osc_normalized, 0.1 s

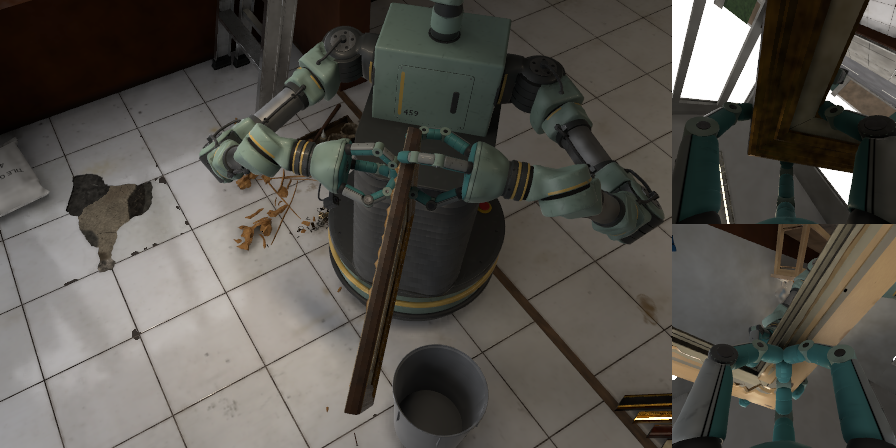R 483 -10 964, 0 100 -2, -93 1 36, 1, tips 0 -9 134, 6 4 134, -7 4 133. L 499 4 1030, 0 -100 2, 42 -2 -91, 76, tips 0 49 146, 37 -22 147, -41 -19 147. Camera 1131 64 1713, -57 -16 -81, -26 97 -1

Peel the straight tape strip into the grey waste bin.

[0.000, 0.000, 0.000, 0.000, 0.000, 0.000, 1.00, 0.000, 0.009, 0.002, 0.008, 0.005, 0.000, 0.010, -0.003, -0.001, 0.000, -0.001, -0.003, 0.000, 0.000, 0.000, 0.14, 0.000, 0.000, 0.000, 0.000, 0.000, 0.000, 0.000, 0.000, 0.000]
